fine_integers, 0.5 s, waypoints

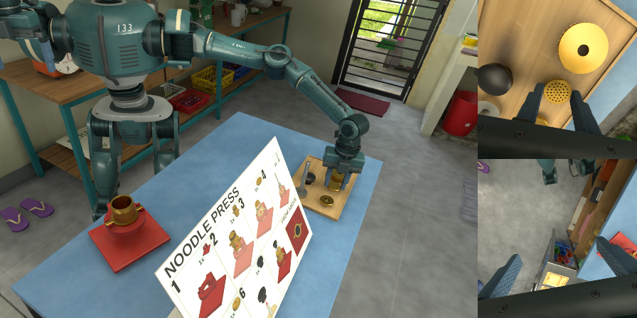R 326 -133 349, 0 0 -100, 0 100 0, 110. L 382 709 31, 1 1 -100, 29 96 1, 40. Base. Camera 1084 329 662, -79 8 -61, 5 100 7
32646,-13263,34855,10,31411,32,11000,38235,70938,3082,4666,31010,95,4018,0,0,0

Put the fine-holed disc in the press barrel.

32649,-13262,34855,10,31412,32,11000,38181,70568,7130,4668,31006,105,3017,14,-5,3
